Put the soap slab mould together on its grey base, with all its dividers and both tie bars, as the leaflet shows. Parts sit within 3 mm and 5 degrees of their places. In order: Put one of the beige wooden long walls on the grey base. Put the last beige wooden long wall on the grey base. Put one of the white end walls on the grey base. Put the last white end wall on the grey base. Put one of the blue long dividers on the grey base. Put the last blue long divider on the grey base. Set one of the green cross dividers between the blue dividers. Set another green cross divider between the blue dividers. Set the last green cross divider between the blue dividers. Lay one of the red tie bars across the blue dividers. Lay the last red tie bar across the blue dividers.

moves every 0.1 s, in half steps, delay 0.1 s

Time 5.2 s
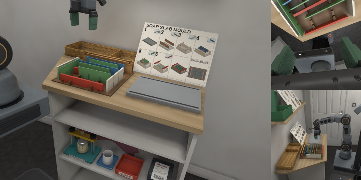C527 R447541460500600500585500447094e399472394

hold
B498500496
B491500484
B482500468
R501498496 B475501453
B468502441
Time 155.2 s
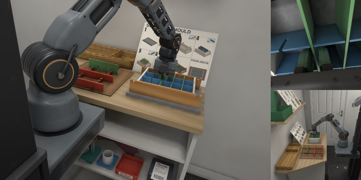C527 R541591450500600500595500470014e490494403

R481404513500488500500
R446426530500468500500
R410464549500448500500
R395492560499440502500
R393500563499436502500
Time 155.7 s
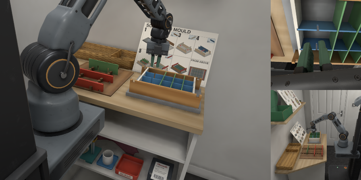C527 R527574458500600500600500498014e480487400

R393504563500436500500
R391504562500436500500
R390506563500436503500
R393506563500436503500
R393506563500436500500
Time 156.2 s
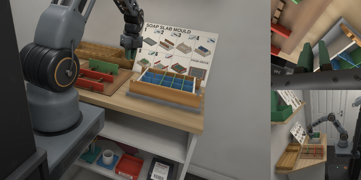C527 R498575475500600499584501555014e468486406

R391504562500436500500
R394506561502438501500
R402506557502442501500
R424504544502456501500
R450502531500470503500
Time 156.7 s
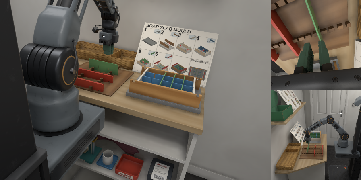C527 R470576491501600499541500591014e458490415

R478500514499486502500
R495500504500496500500
hold
hold
hold
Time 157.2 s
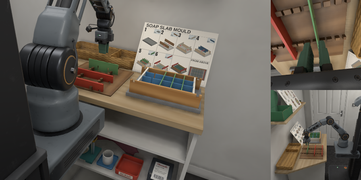C527 R465577494500600499532501595014e456492417

R500516500
R500532500
R500550500
R500560500
R500562500
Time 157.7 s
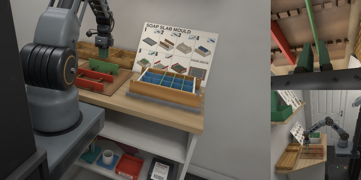C527 R465583494500600499532501595014e456494419

R500556500
R500540500
R498528499
R500514500
hold
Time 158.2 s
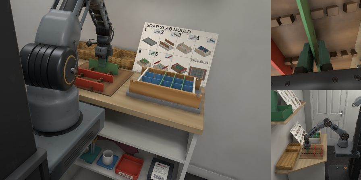C527 R465596494500600499532501595014e456499424

hold
R500498500502500501486
hold
hold
hold
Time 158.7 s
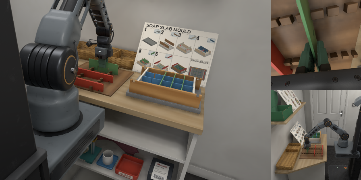C527 R465596494500600500532500595006e457499424

hold
hold
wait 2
R500484500
R500462500
R501428498
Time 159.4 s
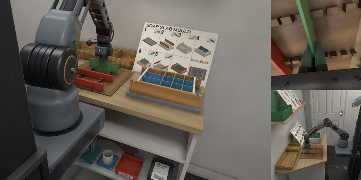C527 R465594494500600500532500595003e457498423

R504402498500502500500
R513390492500510500500
R527398483498520499500
R553434467500536500500
R576468454499552502500
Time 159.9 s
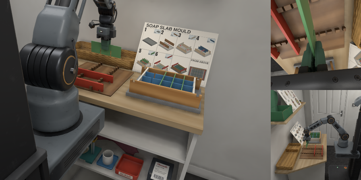C527 R469569491500600500542500591003e457489414

R587492445500560503500
R587498445500560500500
R584500445500560500500
R587502445500562500500
R588502447500560500500
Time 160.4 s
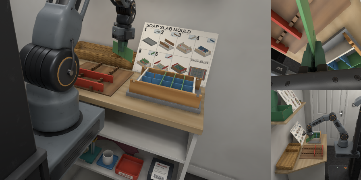C527 R492567476499600501584500555003e464484404

R589498449500560500500
R588498447500560500500
R586500446501558498500
R585502448501558498500
R578506453503554500500
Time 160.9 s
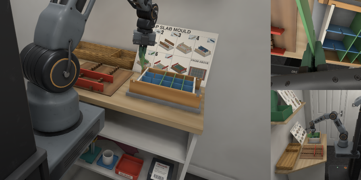C527 R516567462500600503600500502003e471482398

R569518459501546498500
R553530467500536500500
R527534483500520500500
R509528494
R500516500
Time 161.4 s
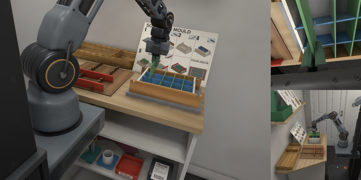C527 R530573454500600504595501470003e478484396

R500506500500500500500
hold
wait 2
R500504500
R500508500
R500510500
